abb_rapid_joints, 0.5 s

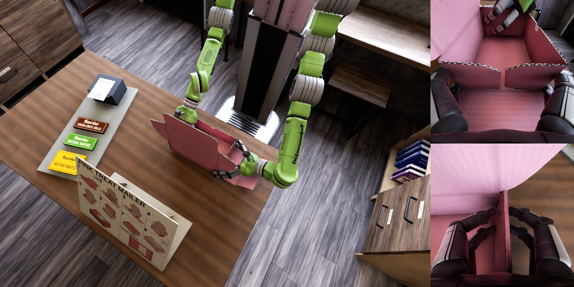R joints -15 -41 84 43 -5 -44 124, 590 -107 41, 76 2 -65, 2 -100 -1, 16, tips 18 -16 143, 18 16 143, -18 17 143, -18 -18 143. L joints 17 14 45 10 100 -115 13, 545 106 27, 3 -91 -42, -100 -3 0, 126, tips 19 84 139, 18 -85 139, -18 -82 141, -18 84 140. Torso joints 688. Base. Camera 899 242 880, -40 -21 -89, -52 85 3
T_ROB_R: MoveAbsJ [-15.0,-41.4,83.5,42.8,-5.4,-43.5,124.5], vmax, fine, tool0;
T_ROB_R: g_MoveTo 15.7;
T_ROB_R: Set_thumb [18.2,-16.0,142.6];
T_ROB_R: Set_index [18.4,15.7,143.5];
T_ROB_R: Set_middle [-18.4,17.3,142.8];
T_ROB_R: Set_ring [-18.4,-18.0,143.3];
T_ROB_L: MoveAbsJ [16.5,14.5,44.8,9.8,99.6,-114.9,12.6], vmax, fine, tool0;
T_ROB_L: g_MoveTo 126.1;
T_ROB_L: Set_thumb [18.6,83.8,138.8];
T_ROB_L: Set_index [18.4,-84.6,138.8];
T_ROB_L: Set_middle [-18.4,-82.5,141.0];
T_ROB_L: Set_ring [-18.4,83.7,140.3];
Set_torso [688.2];
Set_base [0.0,0.0,0.0];

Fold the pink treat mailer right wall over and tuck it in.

T_ROB_R: MoveAbsJ [-14.5,-40.3,80.6,42.2,-7.3,-39.5,123.6], vmax, fine, tool0;
T_ROB_R: g_MoveTo 0.6;
T_ROB_R: Set_thumb [18.2,-15.5,142.8];
T_ROB_R: Set_index [18.4,7.8,141.0];
T_ROB_R: Set_middle [-18.4,13.7,141.7];
T_ROB_R: Set_ring [-18.4,-11.4,141.8];
T_ROB_L: MoveAbsJ [16.2,15.8,43.4,9.5,99.7,-116.1,12.5], vmax, fine, tool0;
T_ROB_L: Set_thumb [18.4,80.4,140.2];
T_ROB_L: Set_index [18.4,-71.2,144.7];
T_ROB_L: Set_middle [-18.4,-52.9,149.9];
T_ROB_L: Set_ring [-18.4,53.5,149.7];
Set_torso [684.6];
Set_base [0.0,-0.1,0.0];
